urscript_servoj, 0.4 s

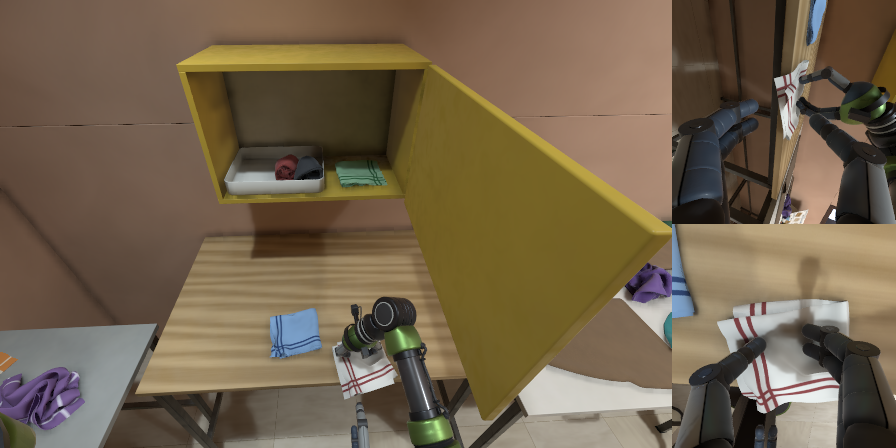R joints -20 11 99 38 -97 94, 520 3 799, 21 2 -98, 35 -93 5, 39, tips 0 -28 145, 12 28 147, -12 28 147. L joints -82 -12 88 69 97 103, 352 -13 801, 94 16 -31, 30 6 95, 56, tips 0 37 146, 12 -36 147, -12 -36 147. Torso joints 558. Base. Head 7 39. Camera 117 11 1576, 77 10 -63, 13 -99 0
servoj([-0.3488, 0.1972, 1.7232, 0.6570, -1.7007, 1.6427]) # right
rq_move(176) # right
set_thumb([0.000, -0.028, 0.145]) # right
set_index([0.012, 0.028, 0.147]) # right
set_middle([-0.012, 0.028, 0.147]) # right
servoj([-1.4241, -0.2163, 1.5317, 1.2026, 1.6918, 1.8008]) # left
rq_move(141) # left
set_thumb([0.000, 0.037, 0.146]) # left
set_index([0.012, -0.036, 0.147]) # left
set_middle([-0.012, -0.036, 0.147]) # left
set_torso([0.558])
set_base([0.000, 0.000, 0.0000])
set_head([0.1283, 0.6799])

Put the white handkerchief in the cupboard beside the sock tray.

servoj([-0.3631, 0.1665, 1.7588, 0.6381, -1.6608, 1.7025]) # right
rq_move(175) # right
set_thumb([0.000, -0.029, 0.145]) # right
servoj([-1.4242, -0.2166, 1.5331, 1.2025, 1.6916, 1.7998]) # left
rq_move(142) # left
set_thumb([0.000, 0.038, 0.146]) # left
set_base([0.000, 0.000, -0.0001])
